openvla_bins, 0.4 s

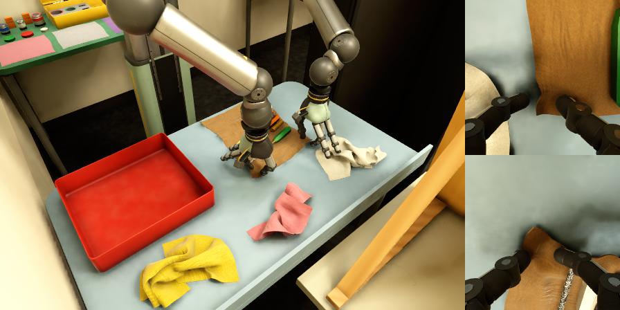R 72 39 943, 7 61 79, -85 -38 36, 22, tips 0 -21 145, 23 102 129, 0 19 147, -23 100 131. L 244 -54 1031, -3 75 66, -58 -55 60, 25, tips 0 22 145, 23 -103 129, 0 -20 146, -23 -102 130. Base. Camera 714, -2 -71 -70

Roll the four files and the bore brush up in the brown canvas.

128 130 129 128 128 128 34 128 131 128 128 128 128 128 125 128 128 128 128 128 129 130 128 128 128 43 128 125 128 128 128 128 128 130 128 128 129 128 128 128 128
